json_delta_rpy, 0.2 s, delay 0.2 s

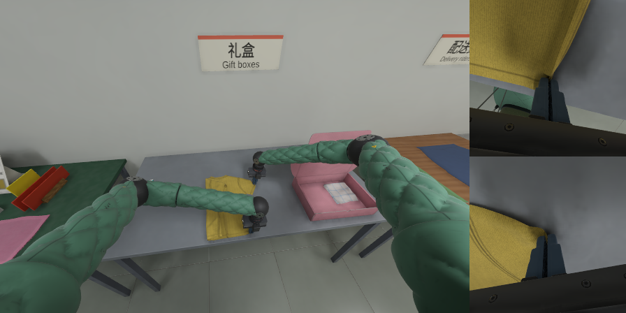R 857 -200 17, -1 9 -100, 6 -99 -9, 3. L 534 -125 18, -1 9 -100, 6 -99 -9, 2. Base. Camera 153 -11 819, 78 -6 -63, -8 -100 0

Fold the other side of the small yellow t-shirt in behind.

{"right": {"position": {"x": -1.1, "y": 0.6, "z": 4.5}, "rotation": {"roll": -0.3, "pitch": 0.0, "yaw": 0.2}, "grip": 0.04}, "left": {"position": {"x": -1.0, "y": 0.9, "z": 3.6}, "rotation": {"roll": -0.1, "pitch": 0.0, "yaw": 0.0}, "grip": 0.04}}
